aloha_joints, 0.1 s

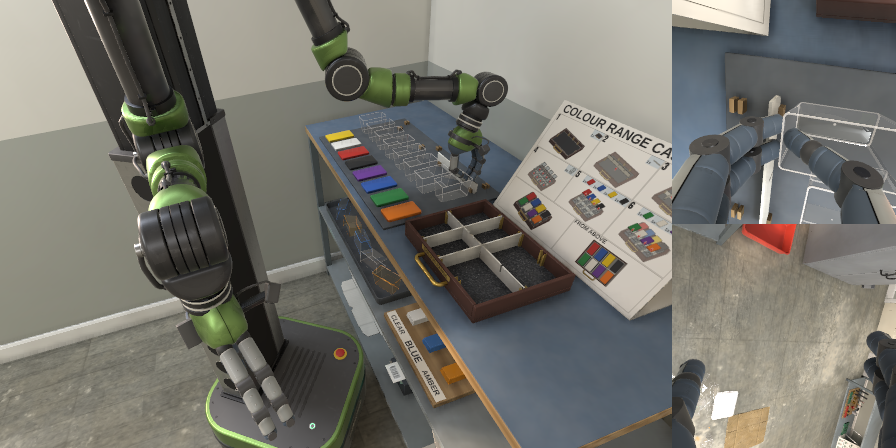R joints 47 -23 126 -2 -109 -13, 294 -426 174, 46 -31 -83, 69 -47 56, 126, tips 0 -75 146, 12 74 147, -12 74 147. L joints 20 14 72 9 -112 20, 498 366 65, 16 12 -98, -77 -61 -20, 0, tips 0 8 146, 12 -7 148, -12 -8 147. Torso joints 816. Base. Camera 513 -628 643, -31 73 -60, 94 33 -9
[0.351, 0.242, 1.250, 0.162, -1.963, 0.344, 0.00, 0.000, 0.008, 0.146, 0.012, -0.007, 0.148, -0.012, -0.008, 0.147, 0.816, -0.398, 2.199, -0.027, -1.905, -0.227, 1.00, 0.000, -0.075, 0.146, 0.012, 0.074, 0.147, -0.012, 0.074, 0.147, 0.816, 0.000, 0.000, 0.000]

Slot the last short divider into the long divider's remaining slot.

[0.336, 0.211, 1.295, 0.165, -1.956, 0.359, 0.00, 0.000, -0.002, 0.140, 0.012, -0.001, 0.144, -0.012, -0.002, 0.143, 0.816, -0.398, 2.199, -0.027, -1.905, -0.227, 1.00, 0.000, -0.075, 0.146, 0.012, 0.074, 0.147, -0.012, 0.074, 0.147, 0.816, 0.000, 0.000, 0.000]
